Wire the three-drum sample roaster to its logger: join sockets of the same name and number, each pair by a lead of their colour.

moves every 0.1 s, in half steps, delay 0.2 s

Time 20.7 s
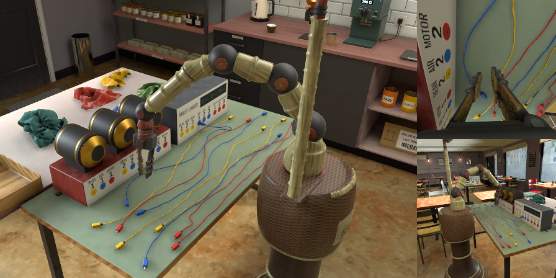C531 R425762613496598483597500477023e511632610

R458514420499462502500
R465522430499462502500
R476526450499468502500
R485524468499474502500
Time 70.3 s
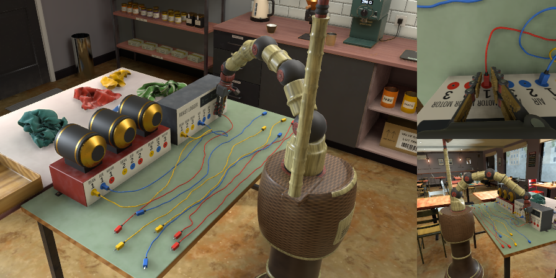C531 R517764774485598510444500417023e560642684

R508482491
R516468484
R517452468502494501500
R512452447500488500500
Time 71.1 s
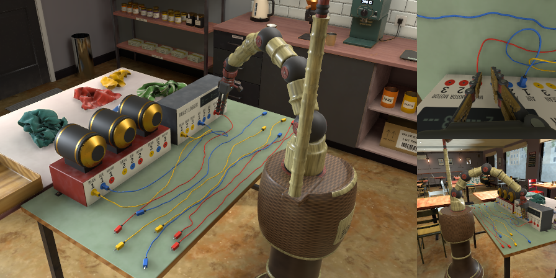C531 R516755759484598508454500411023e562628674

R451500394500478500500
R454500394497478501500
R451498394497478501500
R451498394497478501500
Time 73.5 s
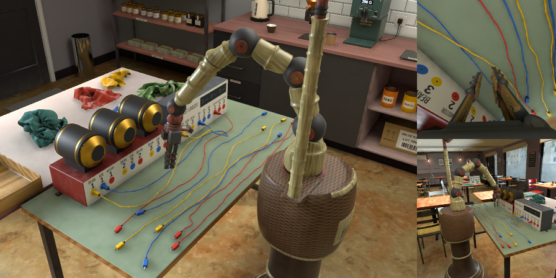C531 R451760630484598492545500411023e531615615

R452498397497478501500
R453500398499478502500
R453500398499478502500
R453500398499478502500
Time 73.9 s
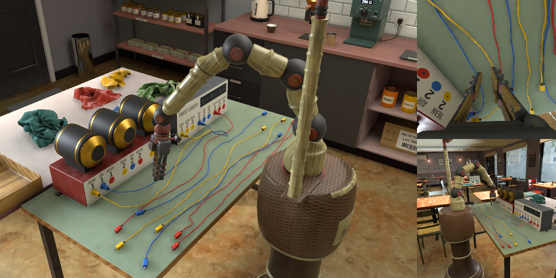C531 R439761606486598490560500420023e524618605

R453498398499480502500
R453498398497480501500
R453498398497478501500
R453500398499478502500
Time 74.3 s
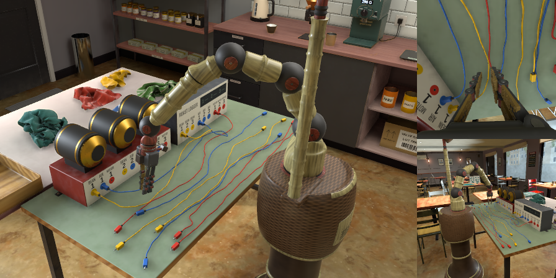C531 R429761584488598487572500430023e517624595

R453502398499478502500
R454504401499478502500
R460512410499478502500
R467520421497480501500
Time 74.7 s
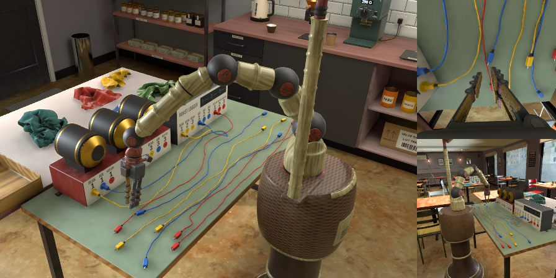C531 R418763563490599486582500443023e510632585

R477526445497482501500
R487526467499486502500
R496518485498492503500
R502510497
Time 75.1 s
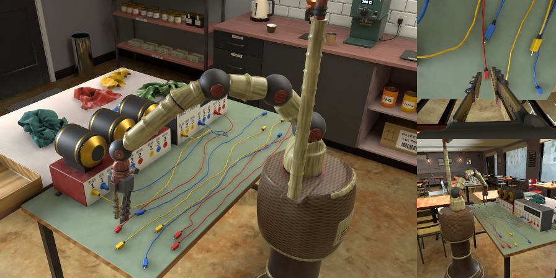C531 R413769552492598484588499453023e505641578

R503502502499500502500
hold
R502496501
hold
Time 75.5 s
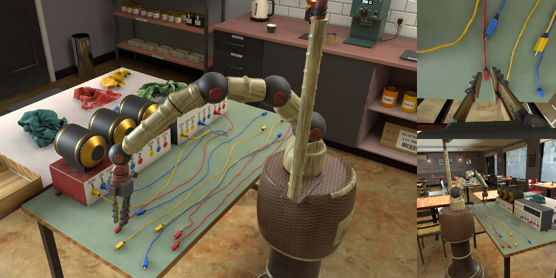C531 R413770552492598484588500453023e504642578

hold
hold
R503494502
R505494503
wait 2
R504496501
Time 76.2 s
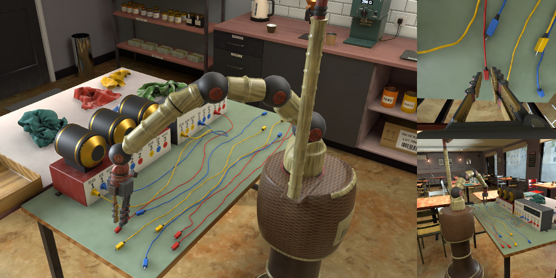C531 R413770553492598484588500453023e504642578

hold
R504498501
R502504501500498500500
R503512502500496500500
R504520501500496500500
R504522501500496500500
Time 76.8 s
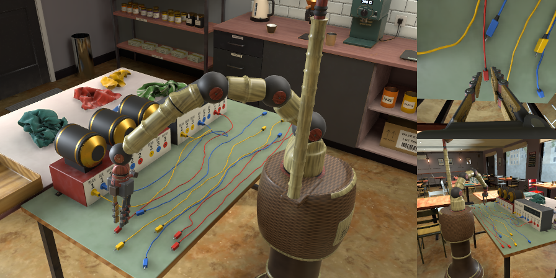C531 R413771553492598484589500454023e504643578

R504518501500496500500
R503508499
hold
R504496501
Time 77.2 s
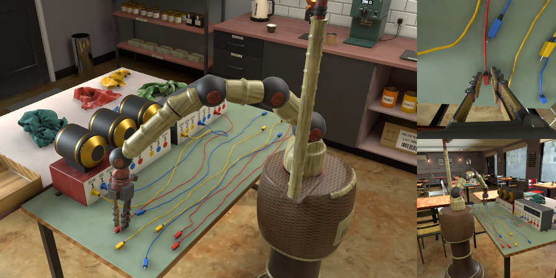C531 R413776553493598484590499457023e502646578

hold
hold
R502496501499500502476
hold
hold
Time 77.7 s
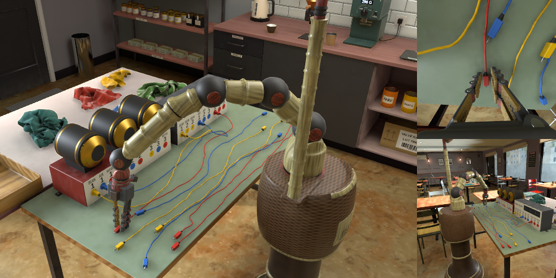C531 R413776553492598483590500457023e503646578

hold
hold
hold
hold
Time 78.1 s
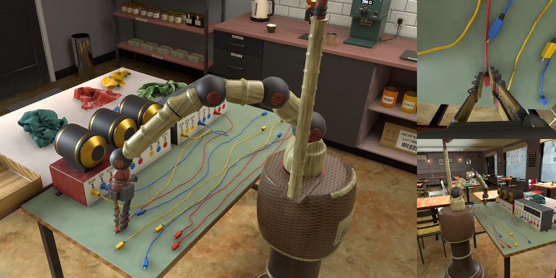C531 R413776553492598483590500457014e503646579

R504496501
hold
hold
R503496499
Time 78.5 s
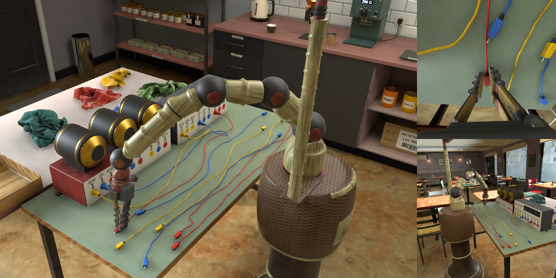C531 R413776553492598483590500457013e503645579

hold
hold
R503472499
R502446501500502500500
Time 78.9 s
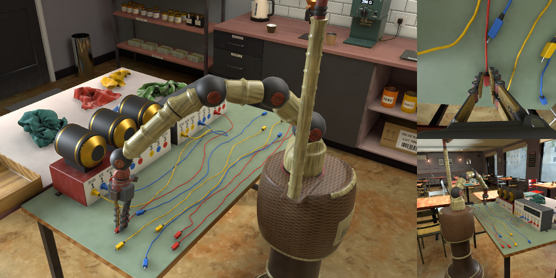C531 R413776553492598483590500457013e503646578

R497420505500510500500
R493418510501520498500
R482436519500530500500
R475468526501536498500
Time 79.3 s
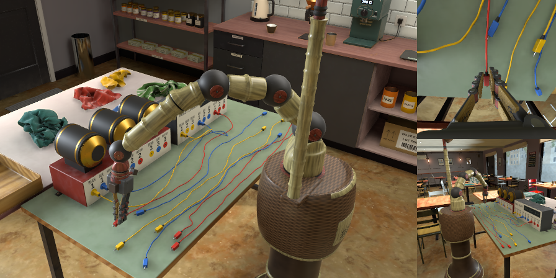C531 R412761554490598484585500448013e506638579

R469490532500538500500
R467492533502538501500
R472490537502538501500
R478490539502538501500
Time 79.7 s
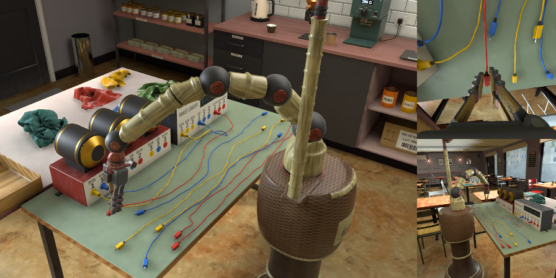C531 R405759561487598488568500427013e505638582

R479490541499538502500
R482490544499538502500
R487492547502538501500
R492492548502538501500
